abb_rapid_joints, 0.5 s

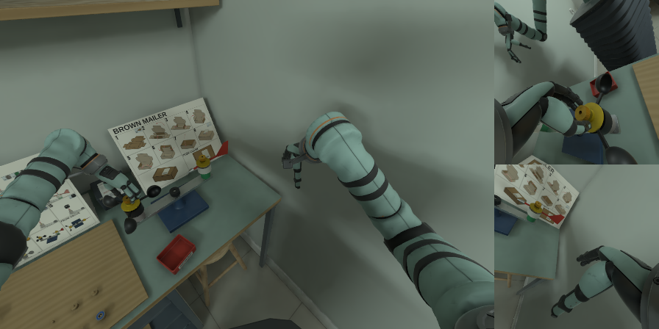R joints 37 37 -13 126 89 -143 98, 453 -216 302, -1 0 -100, 100 -2 -1, 81, tips 13 -10 103, 18 89 104, 3 90 105. L joints 62 36 -30 38 133 -127 -60, 546 264 187, 0 -1 -100, 39 92 -1, 29, tips 13 -19 104, 20 -60 105, 5 -61 105. Torso joints 329. Base. Camera 102 -18 685, 71 -15 -68, -20 -98 1
T_ROB_R: MoveAbsJ [36.6,37.2,-13.0,126.3,88.6,-142.6,97.5], vmax, fine, tool0;
T_ROB_R: g_MoveTo 80.6;
T_ROB_R: Set_thumb [12.7,-10.4,103.3];
T_ROB_R: Set_index [17.8,89.0,104.3];
T_ROB_R: Set_middle [3.4,89.6,105.3];
T_ROB_L: MoveAbsJ [61.9,35.5,-30.4,38.5,133.5,-127.1,-59.8], vmax, fine, tool0;
T_ROB_L: g_MoveTo 29.2;
T_ROB_L: Set_thumb [12.7,-18.7,104.3];
T_ROB_L: Set_index [20.4,-60.4,104.9];
T_ROB_L: Set_middle [5.0,-60.5,105.5];
Set_torso [329.3];
Set_base [0.0,0.0,0.0];

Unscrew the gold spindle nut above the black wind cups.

T_ROB_R: MoveAbsJ [36.5,37.2,-13.0,126.3,88.6,-142.5,97.4], vmax, fine, tool0;
T_ROB_R: Set_thumb [12.6,-10.3,103.3];
T_ROB_L: MoveAbsJ [62.1,35.3,-30.8,38.5,133.1,-127.8,-59.6], vmax, fine, tool0;
T_ROB_L: g_MoveTo 23.9;
T_ROB_L: Set_thumb [12.7,-22.2,104.3];
T_ROB_L: Set_index [20.4,-57.4,104.9];
T_ROB_L: Set_middle [5.0,-56.5,104.5];
Set_base [0.1,0.1,0.0];
